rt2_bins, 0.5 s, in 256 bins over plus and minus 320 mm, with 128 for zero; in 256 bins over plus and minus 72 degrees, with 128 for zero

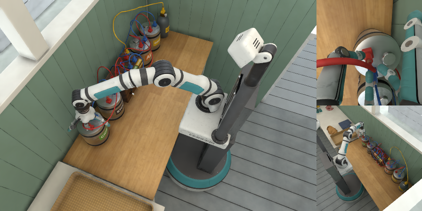R 647 385 257, 9 5 -99, 55 -84 0, 37, tips 0 -26 146, 101 -33 139, 15 22 146, -15 22 147, -110 -36 130. Base. Camera 62 758 1395, 20 -47 -86, -92 -38 0

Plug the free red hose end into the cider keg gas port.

0 128 128 128 128 128 128 195 128 128 128 128 128 128 128 128 128 128 128 128 128 128 128 128 128 128
